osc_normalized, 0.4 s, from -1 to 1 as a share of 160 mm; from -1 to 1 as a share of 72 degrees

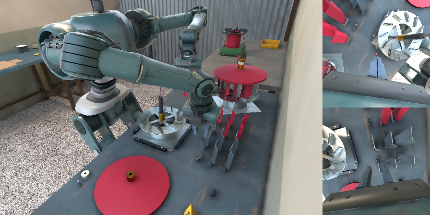R 495 -83 129, -2 21 -98, 100 0 -2, 28. L 346 126 187, 3 -17 -99, -93 -36 4, 0. Base. Camera 663 -596 561, -46 72 -52, 86 51 -6

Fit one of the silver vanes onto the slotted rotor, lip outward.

[0.000, 0.000, 0.000, 0.000, 0.000, 0.000, 0.49, -0.106, -0.270, 0.003, -0.026, -0.049, -0.240, 1.00, 0.000, 0.000, 0.000]
